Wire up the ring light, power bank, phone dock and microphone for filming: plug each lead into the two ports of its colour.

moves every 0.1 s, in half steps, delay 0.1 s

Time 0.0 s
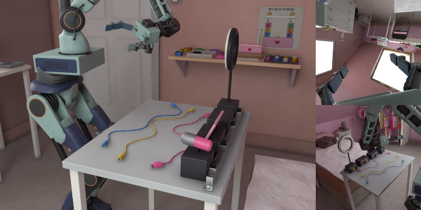C519 R460535548424507435561542433138e469457616

hold
B500499500
B499495500
B497490500
B496485500
B495481500
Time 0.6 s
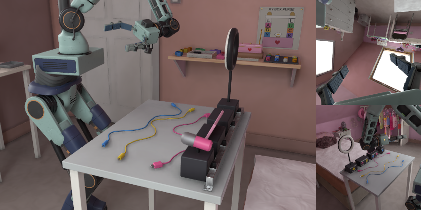C519 R459535547424507435561542433138e468457614

B494477500
B494473500
B493469501
B492467501
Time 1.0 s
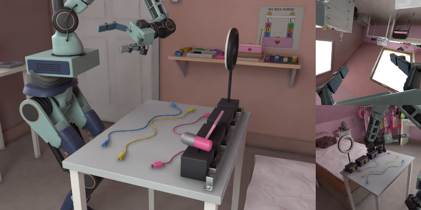C519 R454535538424507435561542433138e463457606

B491465500
B491464500
B491463500
B491463500
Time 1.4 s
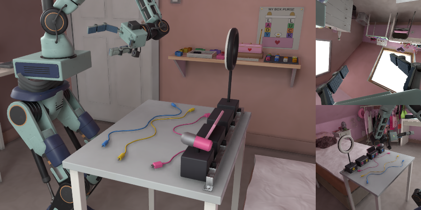C519 R447535524424507435561542433138e456457592

B491463500
B491465501
B491466501
B492469500
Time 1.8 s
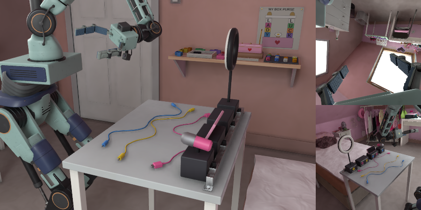C519 R439535510424507435561542433138e448457578

B493472500
B494475500
B495479500
B496484500
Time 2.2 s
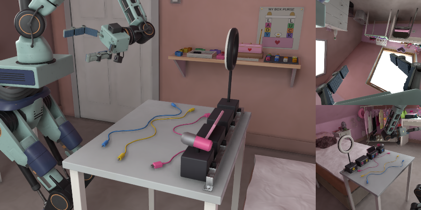C519 R433535498424507435561542433138e442457566

B497489500
B498493500
hold
hold
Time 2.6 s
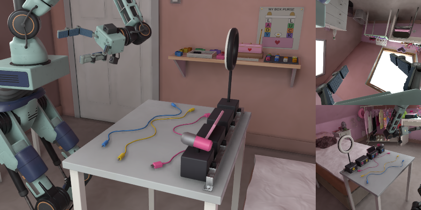C519 R431535493424507435561542433138e439457561

hold
hold
hold
hold
R501506502503502497500
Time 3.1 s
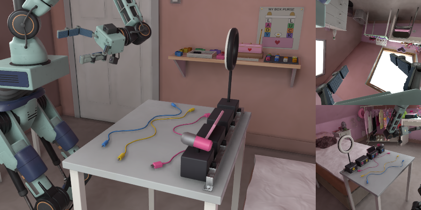C519 R431535493424507435561542433138e439457561

R507518506509504490500
R516532510513506481500e490486475
R528546519520508470500e485480461
R540552529526512461500e478474455
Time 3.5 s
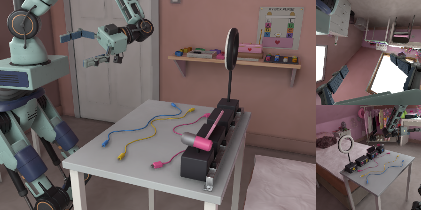C519 R433540495424520439563540434138e438456559

R558552541531516452500e470470449
R578546551535520443500e460468445
R602534561539522436500e452464445
R638518582544524422500e443462448
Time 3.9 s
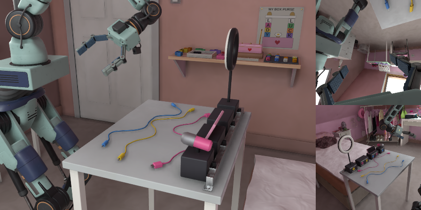C519 R448550505432560457569531434138e432450548

R674504610551526412500e442464461
R695496634555524411500e456474479
R692494639551522420500e477486494
R681492634547522429500e493496504
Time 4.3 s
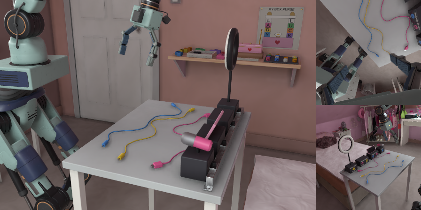C519 R485551529478597495570512429138e422443540

R668484621541522434500e499500512
R652476600534524440500e503500513
R632468574527524449500e503500511
R614464554523524456500e503502511
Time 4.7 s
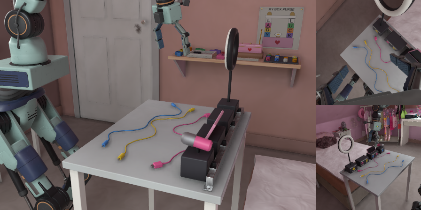C519 R519547553524595521560503420138e423444543

R590468535519522466500e504502509
R568474523513518472500e502500507
R546482514509512480500e501500504
R523492506505508489500
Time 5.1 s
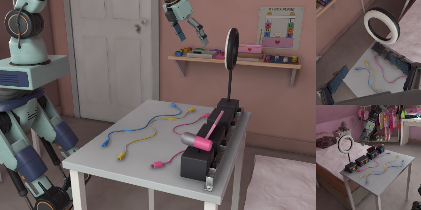C519 R537540560548584527548500413138e424444545

hold
hold
R500500500
hold
R500502500
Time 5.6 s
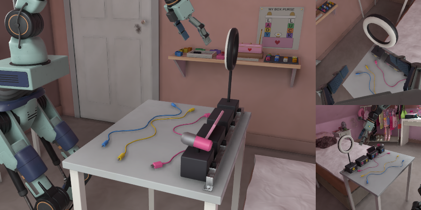C519 R539539560551582527546500411138e424444545

R498508500e500508498
R500518500e500518500
R500526500e500528500
R500536500e500536500
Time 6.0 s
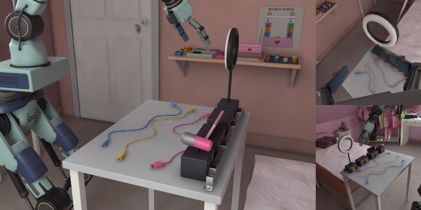C519 R539542560551582527546500411138e424446545

R500546500e502542499
R500554500e505544497
R500550500e502542499
R500540500e500540500
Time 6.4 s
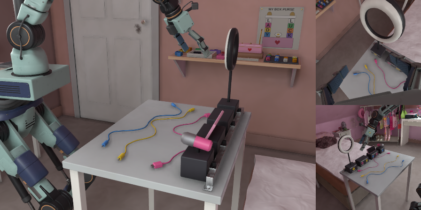C519 R539552560551582527546500411138e425455545

R500538500e500540500
R500536500e498540500
R500538500e500540500
R500538500e500540502
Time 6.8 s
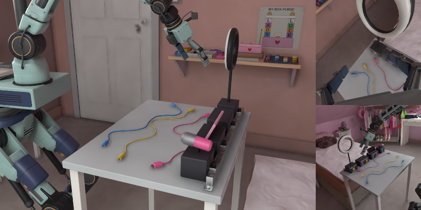C519 R539561560551582527546500411138e425464545

R500542500e500542500
R500542500e500542500
R500540498e500542500
R500540500e500540500
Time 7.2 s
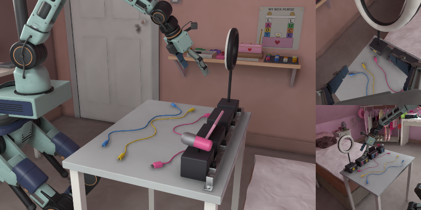C519 R539570560551582527546500411138e425473545

R500540500e500540500
R500540500e500540500
R500540500e500540500
R500540500e500540500
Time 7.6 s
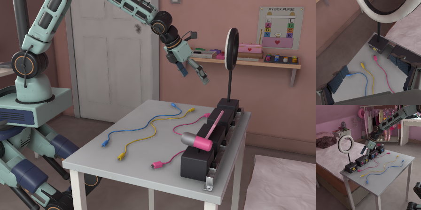C519 R539579560551582527546500411138e425481545

R500540500e500540500
R500538500e500540500
R500540500e500540500
R500534500e498538501
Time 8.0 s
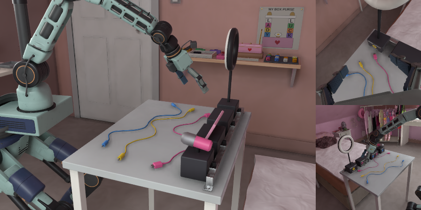C519 R539587560551582527546500411138e425490545

R498528500e495538503
R500516500e496524501
Re500510500
hold
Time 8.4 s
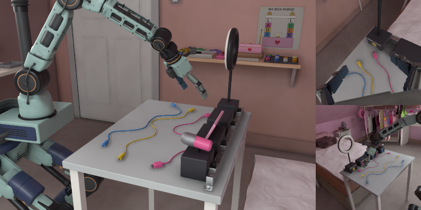C519 R539592560551582527546500411138e424498545

hold
R500506500500500500460
R500512500500500500460
R502518500500500500460
R504522499500500500460
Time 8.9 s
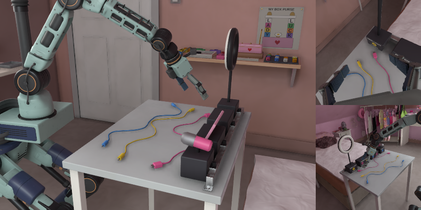C519 R539593560551582527546500411129e424498545

R509524496500500500460
R514526495500500500460
R518524494500500500460
R520520493500500498460
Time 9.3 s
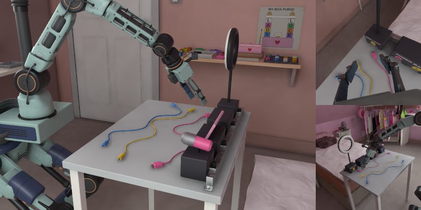C519 R541598559551582527546500411073e428500544

R520520493
R523518491
R520514493500502500500
R516512494
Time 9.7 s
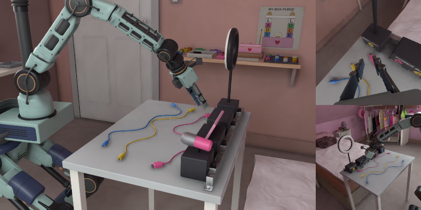C519 R546603558551581527546500411033e432504543

R514508495
R510506494
R505502497
R502502500
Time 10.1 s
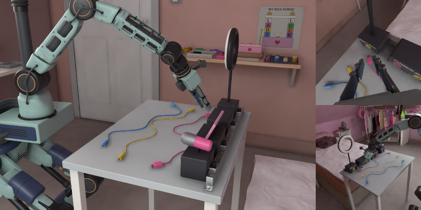C519 R549605556552581527546500411033e435506542

hold
R500502500
hold
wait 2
R500504500
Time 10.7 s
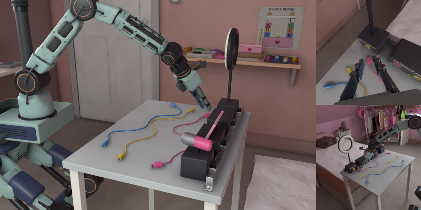C519 R549605556552581527546500411033e435506542

R502510500
R502516500
R501518502500500498500
R501520502
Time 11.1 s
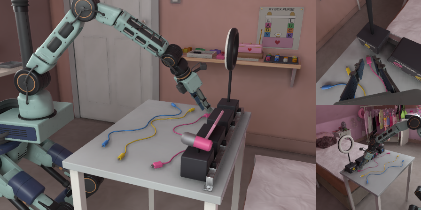C519 R549607556552581526546500411033e436507542

R503520503
R504520501
R504514501
R502508500
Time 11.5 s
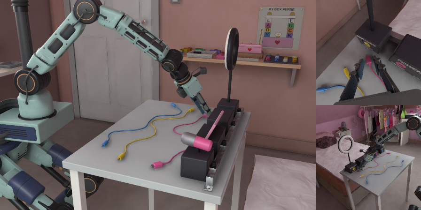C519 R550612557552581527546500411033e438509541

hold
R500502500
R500502500500500500467
hold
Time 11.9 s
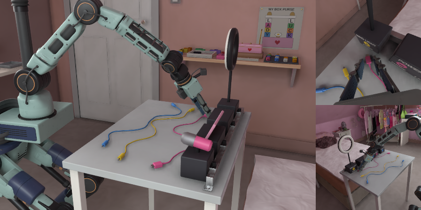C519 R550612557552581527546500411033e439509540

R500500500
hold
hold
hold
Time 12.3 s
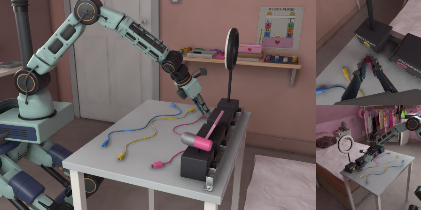C519 R550613557552581527546500411017e439509540

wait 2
R500494500
R499488498
R497476497500508500500
R495470495500516500500
R490466491500524500500
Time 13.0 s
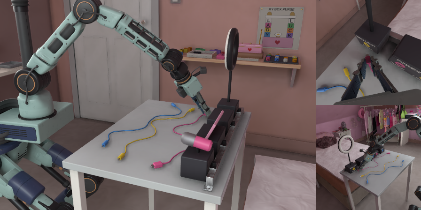C519 R550610556553581526544500410017e437508541

R483468487500532502500
R473474483500536502500
R470484480498538500500
R467492475498538500500
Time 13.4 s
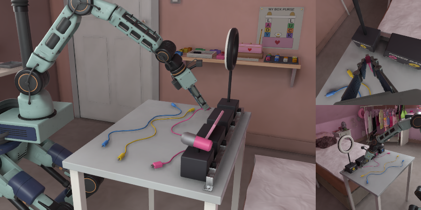C519 R546603554557581514523500403017e431502550

R467498475500538500500
R467504475500538502500
R469508474500538502500
R482512473498536500500
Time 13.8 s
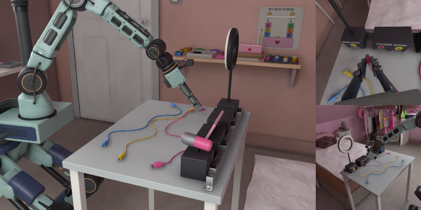C519 R539603549559581497495500400017e424499561

R493516471498536500500
R506514475500532502500
R517510482500524500500
R517506488500516500500
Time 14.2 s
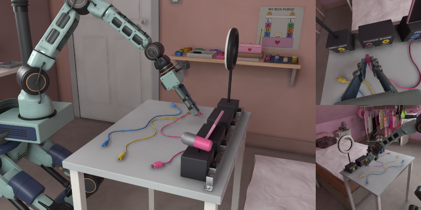C519 R537605543556581482470500405017e425503574

R514502493498508500500
hold
R504500499
hold
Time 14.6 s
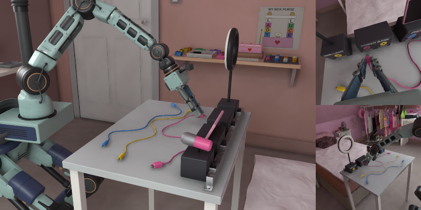C519 R540606541554581478462499407017e428506579

hold
hold
R503500497e503504505
R508500494502502500500
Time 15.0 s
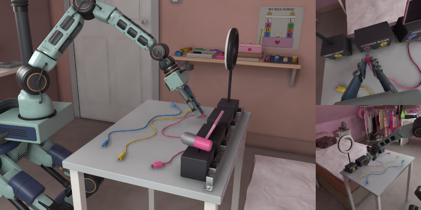C519 R540606541554581478463499407017e428507578

R512500493
R513500489
R515500489
R515500489
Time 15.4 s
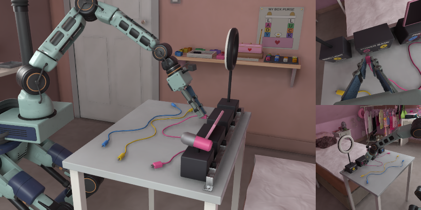C519 R543606539554581478462500408017e430508578

R514500493
R510500494
R507500498
R507498498
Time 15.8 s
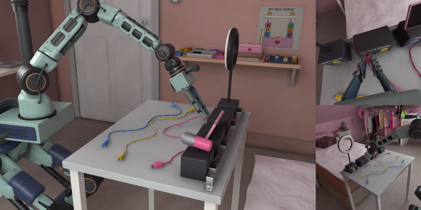C519 R545606537554581478462500408017e432509577

R509500498
R509500496
R514500495
R518500494
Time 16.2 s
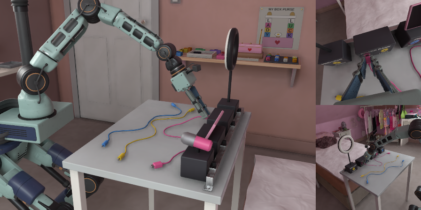C519 R546606537553582478462500408017e433510577

R523500491
R525500490
R530500489
R532500487
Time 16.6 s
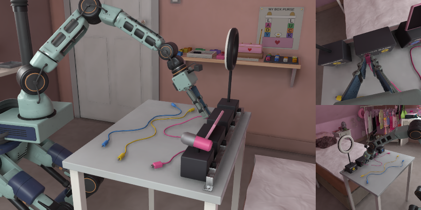C519 R547606537552583478462500408017e434511576

R534500486
hold
hold
R532498487
R534498486
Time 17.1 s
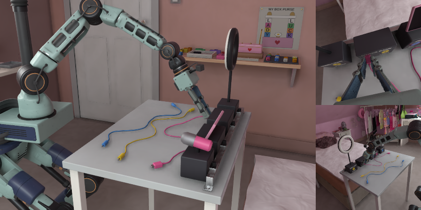C519 R548606537551583479461500408017e435512576

hold
R537498485
hold
hold
R523498489
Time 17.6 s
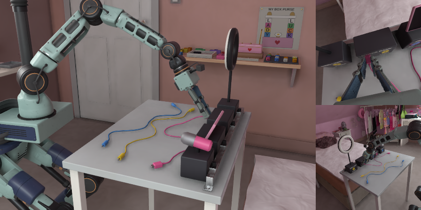C519 R548606537550584479461500408017e436512576

R512498495
R502498499
R496498499
R496498501
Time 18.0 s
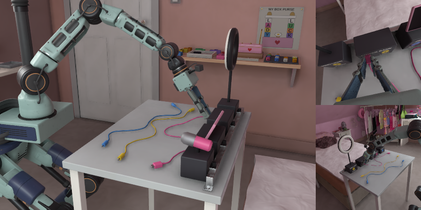C519 R547606537553582478462500408017e434511576

hold
hold
R496496501500500500516
hold
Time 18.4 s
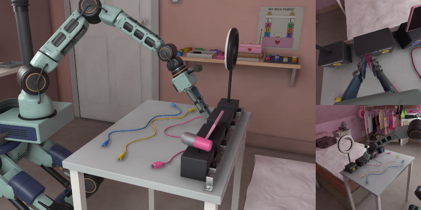C519 R547606537554581478462500408017e434510576

hold
hold
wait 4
R496496501
R491488502500502502500
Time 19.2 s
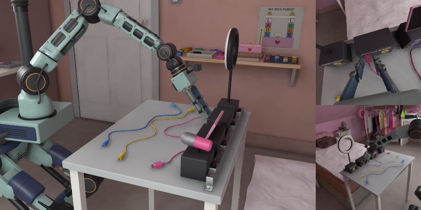C519 R547606537554581478462500408033e433510576

R481478503501508502500
R475472502501516502500
R468474488501526504500
R467482475502534507500
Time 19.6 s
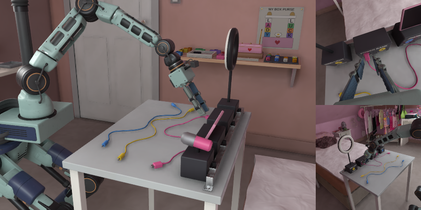C519 R543601537552582475456500410033e430508579

R470488464505538505500
R472492456503538505500
R474496454502538507500
R476498455504538507500
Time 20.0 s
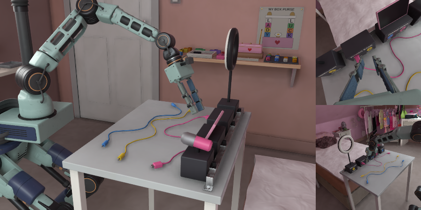C519 R536598530540585465434501425033e430511585

R479500451505538505500e528528505
R480500450505536503500e529528499
R479502451505538503500
R478502449507538504500
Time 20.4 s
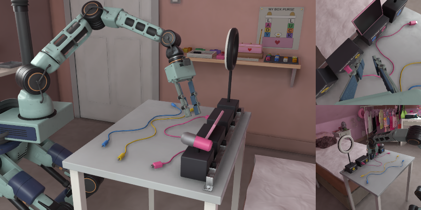C519 R531598520526588459416500446033e435517586

R479502451507536504500
R480502450505538503500
R482502450506538501500
R480502448506538501500
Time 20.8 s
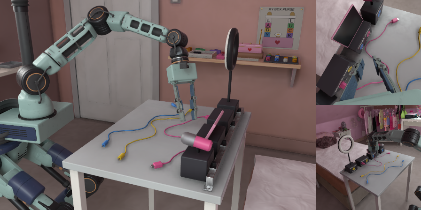C519 R526598509512590458404500472033e442522582

R478502449506536500500
R477502451508536500500
R478502447508538500500
R480502448506538500500
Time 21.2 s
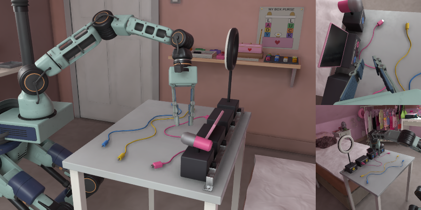C519 R522599498500592462400500501033e448526574

R480502450506538500500
R478500449507536498500
R478504449507536498500
R478504449507538498500
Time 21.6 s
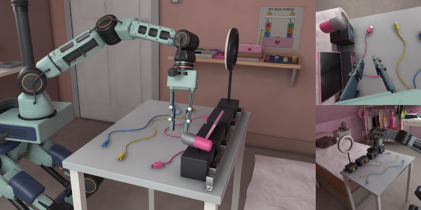C519 R517599487490594468404500529033e453529563

R478506447507538498500e517522449
R478506449505536497500
R478508449505536495500
R478510449505536495500
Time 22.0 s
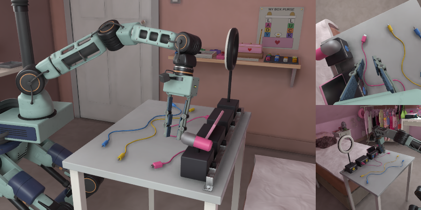C519 R512600476484596476416500555033e457533551

R478512449505538495500
R479514453505538495500
R482516458503536495500
R486516466503536495500
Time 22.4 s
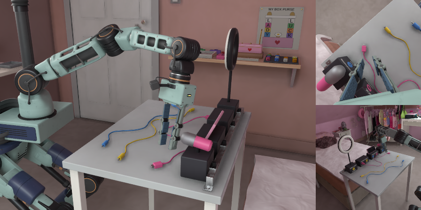C519 R507603465482597485435500576033e458536539

R490512475503530495500
R492510483503524495500
R496506493501516496500
R499504496500508498500
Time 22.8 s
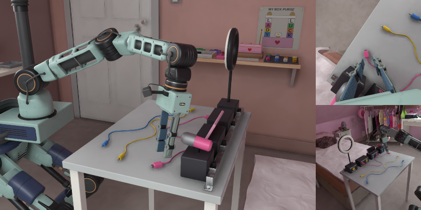C519 R504606459483598492455500589033e458538531

hold
hold
hold
R497502497
